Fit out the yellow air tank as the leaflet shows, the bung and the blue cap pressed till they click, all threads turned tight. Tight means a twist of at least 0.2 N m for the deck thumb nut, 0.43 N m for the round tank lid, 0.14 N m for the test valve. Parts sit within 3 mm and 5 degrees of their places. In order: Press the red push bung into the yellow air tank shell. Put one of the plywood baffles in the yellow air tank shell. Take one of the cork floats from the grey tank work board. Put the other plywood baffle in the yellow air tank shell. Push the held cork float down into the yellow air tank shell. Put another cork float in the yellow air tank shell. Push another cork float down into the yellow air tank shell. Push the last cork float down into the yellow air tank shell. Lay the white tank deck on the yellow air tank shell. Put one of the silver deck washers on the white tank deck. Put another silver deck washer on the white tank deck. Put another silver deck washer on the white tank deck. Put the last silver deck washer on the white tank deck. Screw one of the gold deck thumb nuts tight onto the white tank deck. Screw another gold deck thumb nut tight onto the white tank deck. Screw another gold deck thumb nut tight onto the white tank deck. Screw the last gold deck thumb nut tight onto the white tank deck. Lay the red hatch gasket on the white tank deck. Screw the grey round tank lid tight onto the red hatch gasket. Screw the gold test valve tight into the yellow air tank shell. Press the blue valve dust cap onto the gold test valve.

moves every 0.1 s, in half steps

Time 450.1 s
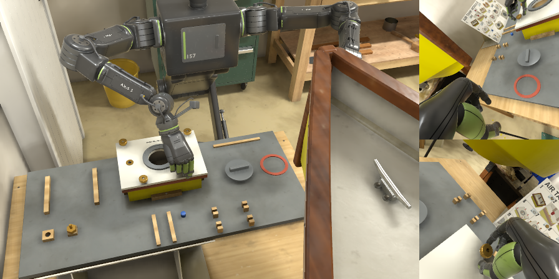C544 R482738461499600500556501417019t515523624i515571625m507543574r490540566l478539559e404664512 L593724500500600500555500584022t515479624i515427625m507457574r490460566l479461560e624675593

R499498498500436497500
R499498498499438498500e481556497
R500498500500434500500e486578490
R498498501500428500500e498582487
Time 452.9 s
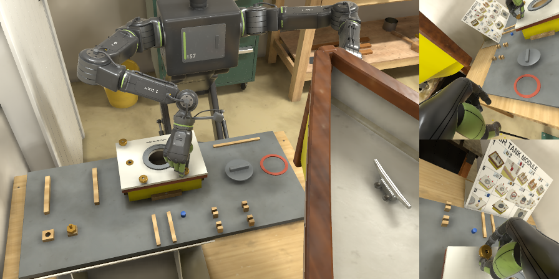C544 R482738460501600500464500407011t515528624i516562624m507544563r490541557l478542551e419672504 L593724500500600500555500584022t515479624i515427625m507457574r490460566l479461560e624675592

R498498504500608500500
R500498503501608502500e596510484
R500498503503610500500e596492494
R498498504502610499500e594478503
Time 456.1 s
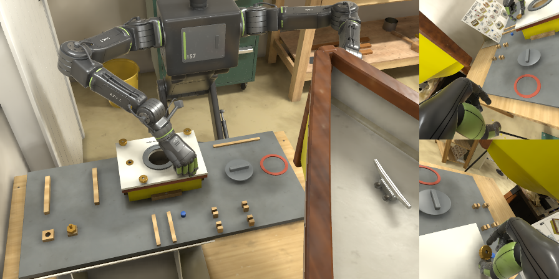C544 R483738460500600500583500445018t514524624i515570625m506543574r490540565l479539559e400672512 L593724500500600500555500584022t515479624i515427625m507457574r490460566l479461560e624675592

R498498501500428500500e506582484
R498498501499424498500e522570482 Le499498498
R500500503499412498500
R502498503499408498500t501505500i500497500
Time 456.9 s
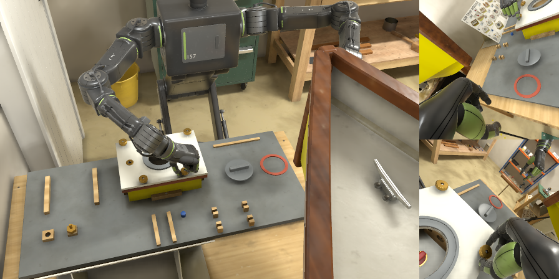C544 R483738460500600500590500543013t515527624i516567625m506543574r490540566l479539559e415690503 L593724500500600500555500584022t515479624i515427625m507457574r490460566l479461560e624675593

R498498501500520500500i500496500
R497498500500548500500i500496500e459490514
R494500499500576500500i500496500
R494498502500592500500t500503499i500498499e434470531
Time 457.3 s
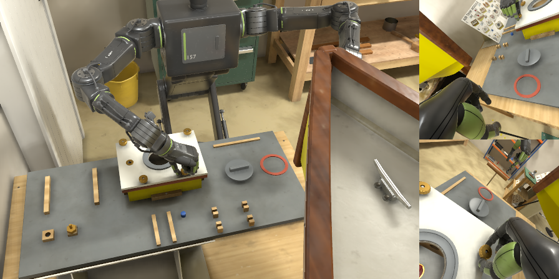C544 R483738460500600500599500512013t515526624i516564626m506543574r490540566l479539559e407688506 L593724500500600500555500584022t515479624i515427625m507457574r490460566l479461560e624675593

R496496501499590498500t501508498i501494498m500500498r500500499l500500499
R496496501499582498500t501512497i502489496m500500497r500500497l501500497
R497500502499576498500t501512497i501488496m500500497e483460514
R497498502500574500500m500500497r500500497l501501497
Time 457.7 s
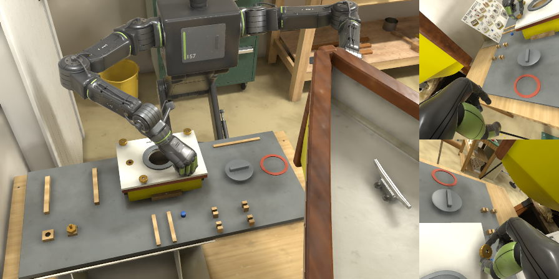C544 R483738460500600500587500451010t514528624i516563625m506544571r490540563l479539557e399680511 L593724500500600500555500584022t515479624i515427625m507457574r490460566l479461560e624675593

R497498502500572500500i501489497m500500497r500500497
R497498502500572500500m500500497l500500498e514474495
R497498502500580500500m500500497r500500497l500500498
R497498502500584500500t502509498i501489497m500500497l500500498
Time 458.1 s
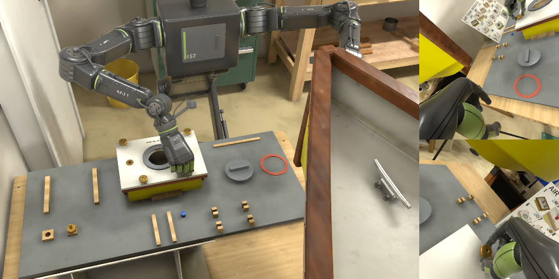C544 R482738460500600501549501413010t514529623i515564625m506544568r490540560l479540554e401674511 L593724500500600500555500584022t515479624i515427625m507457574r490460566l479461560e624675593

R497498502500592500500t503510498i502488497m500500497r500501497l500501498e553486475
R497498502500602500500t502510498m500500497l500501498
R500498503500606500500t501509498i501490497e589488467
R500500503500610500500t501511497i501489496m500501498r500501499l500501499
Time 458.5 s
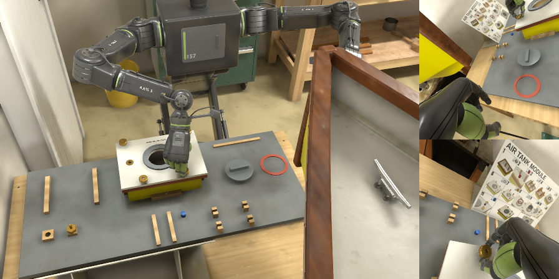C544 R482738461501600500477500403010t515528624i516563625m506544564r490541557l478541552e415672505 L593724500500600500555500584022t515479624i515427625m507457574r490460566l479461560e624675593

R500498503500608500500l500501499e595502475
R498498504500608500500t502512497r499501499
R498500504501608502500i502491497r499501499e591508488
R498500504503608500500e595486497
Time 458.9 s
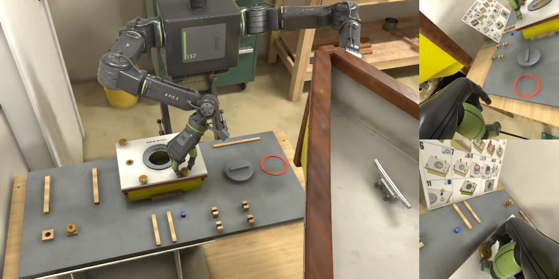C544 R482738461500600500414500449011t514527624i516562624m506545563r490542556l478542551e435673501 L593724500500600500555500584022t515479624i515427625m507457574r490460566l479461560e624675593

R500498503502608499500e594482503
R501498502500608500500
R501498502500596500500e562528501
R498498501500576500500
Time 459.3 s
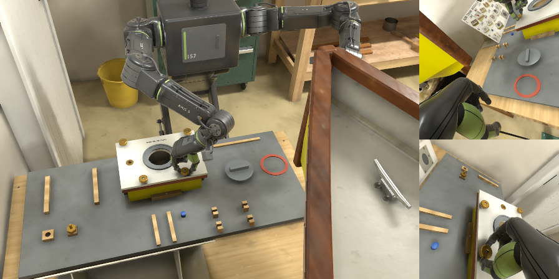C544 R483738461500600500403500525011t514528624i516563625m506545563r490542556l478542551e451674501 L593724500500600500555500584022t515479624i515427625m507457574r490460566l479461560e624675593

R497498502500548500500t504511497r500501500
R497498502499520498500
R497498502
hold
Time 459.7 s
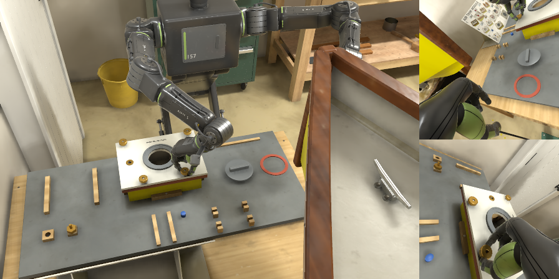C544 R483738461500600500411500545011t514528624i516563625m506545563r490543556l478542551e453676501 L593724500500600500555500584022t515479624i515427625m507457574r490460566l479461560e624675593

hold
R498498501500486500500t502505499i500495499
R496498501500466500500t500499500i500501500
R496498501500440500500t499497500i500502500
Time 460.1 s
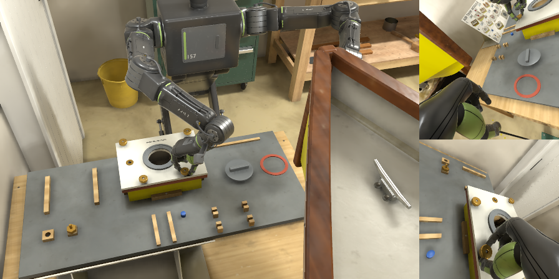C544 R483738461500600500406500534012t515528624i516564625m506545563r490543556l478542551e452675501 L593724500500600500555500584022t515479624i515427625m507457574r490460566l479461560e624675593

R496498501500416500500t500497500i501503500e465466502
R496498501500400500500t500498500
R496498501500394500500i500502500m500499503r500499502l500499501
R496498501500390500500i499502500m500499506r500500504l501498505e431466509
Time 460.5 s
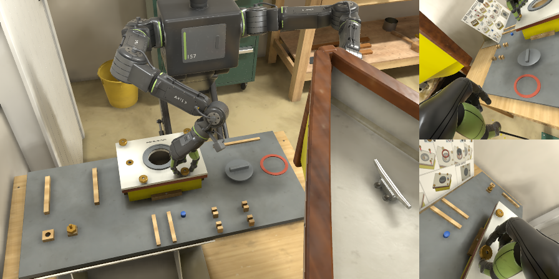C544 R482738461500600500406500465016t514525624i517567625m506544563r490543556l478542551e441667502 L593724500500600500555500584022t515479624i515427625m507457574r490460566l479461560e624675593

R497498500500390500500i499502500m500500506r500499503l500499503
R498498501500392500500i499502500m500500506r500498506l501498503e418480515
R498498501500392500500m500500502r500498504l501498503
R498498501500390500500t501499500m500500502r500498503e407500523
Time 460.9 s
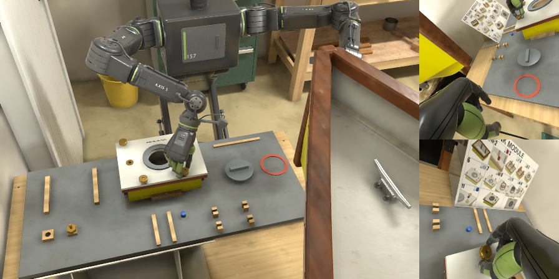C544 R482738461500600500462500407017t514524624i515570625m506544571r490540563l479539556e423663505 L593724500500600500555500584022t515479624i515427625m507457574r490460566l479461560e624675593

R497500500500390500500m500500502r500500502
R497498500500400497500r500500502l500500502e419514527
R497498500500410497500m500500502e439508525
R500498500502418499500m500500502r500500501
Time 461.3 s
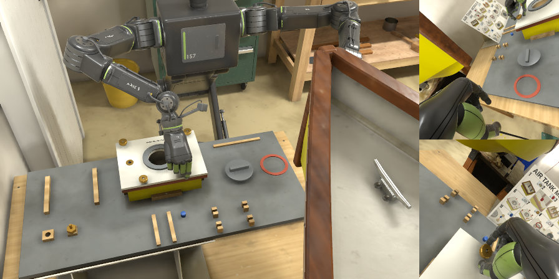C544 R482739461499600500537501407018t515524624i515570625m506543573r490540565l479538559e406664511 L593724500500600500555500584022t515479624i515427625m507457574r490460566l479461560e624675593

R500498500502426499500l500501501e474508511
R499498498499434498500
R499496498499438498500e477548499
R499498498500436500500e481572494 Le502508499
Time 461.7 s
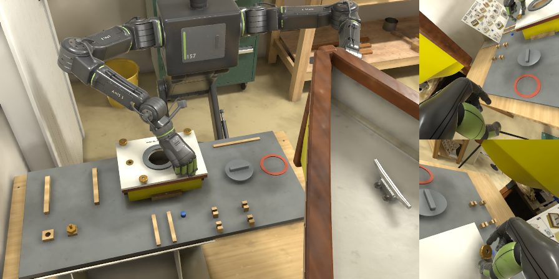C544 R483738460499600500579501438018t515524624i515570625m506543574r490540566l478539559e401670512 L593724500500600500555500584022t515479624i515427625m507457574r490460566l479461560e624675593

R497498500500432500500e492582489
R500498500500428497500e509580484
R498500501500420497500e528570478
R501500504500410500500
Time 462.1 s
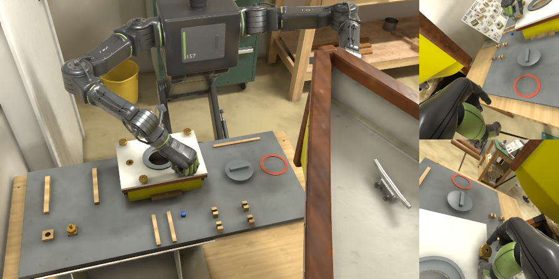C544 R483739460500600501599500487018t515524624i515570625m506543574r490540566l478539560e402686509 L593724500500600500555500584022t515479624i515427625m507457574r490460566l479461560e624676592

R502496503498410501500t500504500i500496500
R502498503499426498500
R500498503499450498500i500496500
R497498502498474501500t500503500i500496500
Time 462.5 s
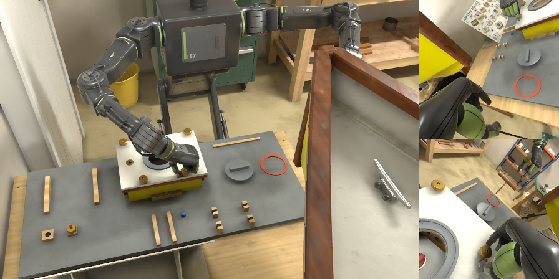C544 R483738460501600500591499540013t515527624i515566625m506543574r490540566l478539560e414690504 L593724500500600500555500584022t515479624i515427625m507457574r490460566l479461560e624675593

R497498502500500503500t500498500i500496500
R498498501500528500500i500498500e479490505
R497498500500556500500t500504499i500497499
R496498501500582500500t500510498i501493497m500500497r500501498l501500498
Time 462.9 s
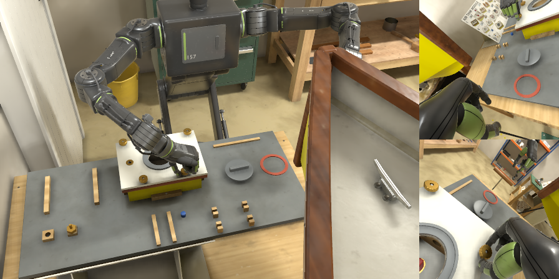C544 R483739460500600500597500524013t515526624i515564625m506543574r490540566l478539560e410689505 L593725500500600500555500584022t515479624i515427625m507457574r490460566l479461560e624676593

R496496501500594500500t501513497i502489496r500500497e435466533
R497498502499588498500m500500497r500500497l501500497
R497496502499580498500t503510498m500500497r500500497
R497496502499574498500m500500497r500500497l501500498
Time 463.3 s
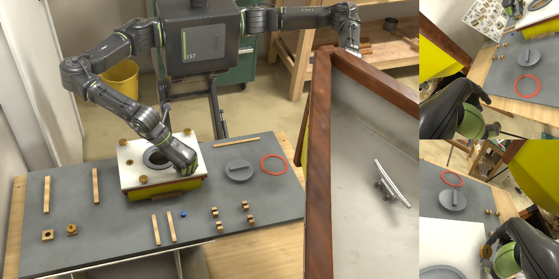C544 R483739460500600501592500460010t514529624i516564624m507544570r490540562l479539556e399682511 L593724500500600500555500584022t515479624i515427625m507457574r490460566l479461560e624676593

R497498502500572500500i501489497m500500497r500500497l500500498e499462506
R497498502500572500500m500500497r500500497l500500498
R497498502498574501500e520470494
R500498503498580501500m500500497r500501498l500501498
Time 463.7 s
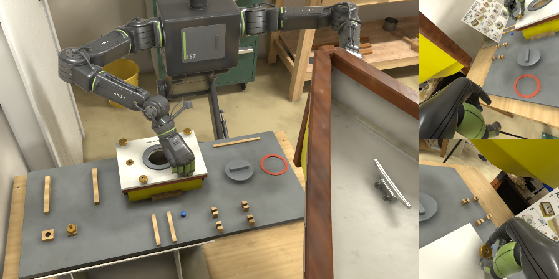C544 R482739460500600500558501418010t515529624i516564625m507544566r490540559l479539554e400675511 L593724500500600500555500584022t515479624i515427625m507457574r490460566l479461560e624676593

R498498501500586500500
R498498501499594498500e561488472
R498498504500602500500i501490497m500501498r500501498l500501498
R498498504500608500500e588492468
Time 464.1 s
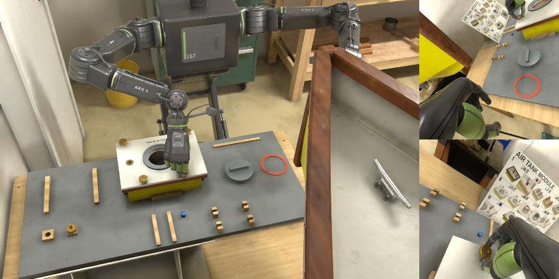C544 R482738461500600500492500400010t515528624i516563625m507544564r490541557l478541552e412672506 L593724500500600500555500584022t515479624i515427625m507457574r490460566l479461560e624676592

R500498503500608500500
R500498503500610500500r499502499l500501500e598506476
R498498504501610502500
R498498504503608500500t503512497i501491498e596492491
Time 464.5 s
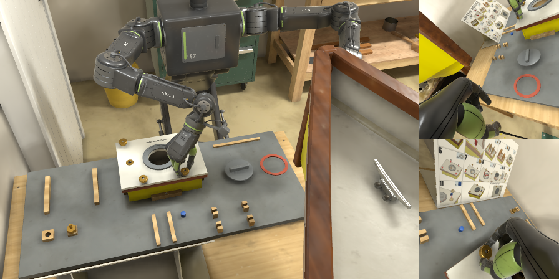C544 R482738461500600499422500437011t514528624i516562624m507545563r490543556l478542551e431673501 L593724500500600500555500584022t515479624i515427625m507457574r490460566l479461560e624676592

R498500504503610500500e598480500
R500498503500608500500e590492503
R500498503500608500500
R498498501502592499500
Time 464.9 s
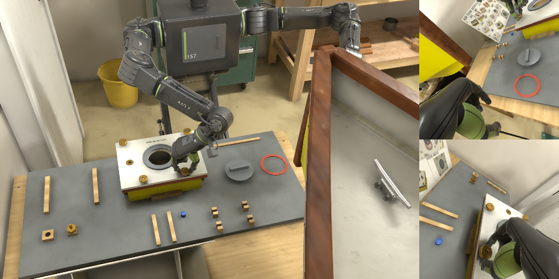C544 R483738461499600499401499512011t514528624i515563625m507545563r490543556l478542551e449672501 L593724501500600500554500584022t515479624i515427625m507457574r490460566l479461560e624676592

R498498501502572499500
R498498501500542497500
Rt505511497
hold
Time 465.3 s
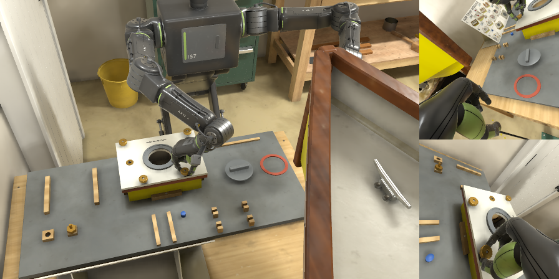C544 R483738461499600500411500545010t514529624i515563625m507545563r490543556l478542551e453677501 L593724500500600500555500584022t515479624i515427625m507457574r490460566l479461560e624676593

hold
R497500502502480499500t503509498i501492498
R497500502502454499500t501503499i501497499e487476502
R496498501500428500500t499499500i500501500
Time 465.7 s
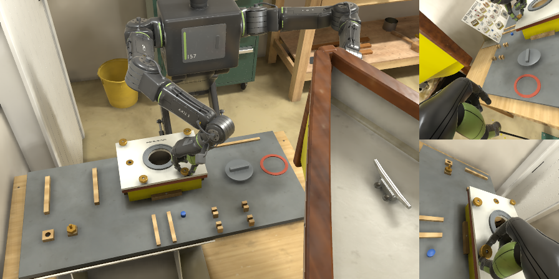C544 R483738461500600500405500530011t516528624i515564625m507545563r490543556l478542551e452674501 L593724500500600500555500584022t515479624i515427625m507457574r490460566l479461560e624676593

R494498499500408500500t498497500i500503500
R496498501502398499500t499496500i500504500
R496498501502392499500t499497500e437462507
R496498501500392500500
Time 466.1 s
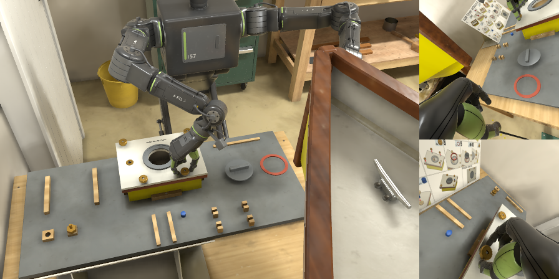C544 R482739461500600500410500457017t515524624i515568625m507545563r490543556l478542551e440666502 L593724500500600500555500584022t515479624i515427625m507457574r490460566l479461560e624676592

R498498501500392500500i500502500m500499504r500499502l500499501
R498498501500392500500m500499506r500498506l501498505e412486517
R498498501502390499500m500500506r500499504l500499503
R498498501500390497500m500500506r500497504l501499505e403502526
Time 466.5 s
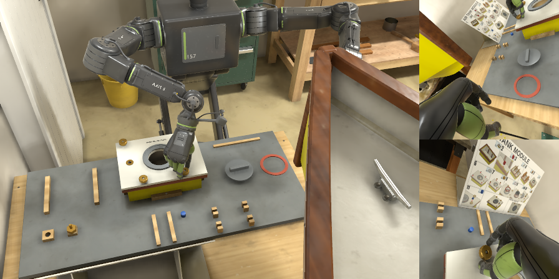C544 R482738461499600501471500404019t515523624i515570625m507544568r490541560l478540555e421663506 L593724500500600500555500584022t515479624i515427625m507457574r490460566l479461560e624676592

R498498501500394497500m499500505r500498504l501499504
R498498501499404498500m500499503
R499500498500414500500m500500502e452506521
R499498498502420499500r500500502l500500501
